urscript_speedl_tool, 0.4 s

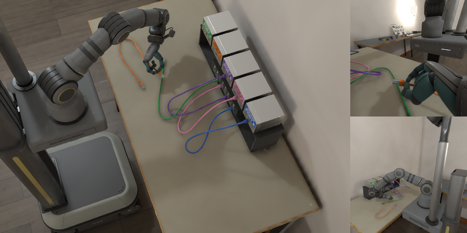R -35 1497 945, 42 68 -60, -82 0 -57, 0, tips 14 31 91, 16 46 93, 6 38 53. Base. Camera 2351, 2 89 45, 100 -2 0

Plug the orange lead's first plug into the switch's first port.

speedl(in_tool([0.222, -0.008, -0.100, 0.71, 0.18, -0.60]), a=5)
rq_move(255)
set_thumb([0.000, 0.000, 0.000])
set_index([0.000, 0.000, 0.000])
set_middle([0.000, 0.000, 0.000])
set_base([0.000, 0.000, 0.000])
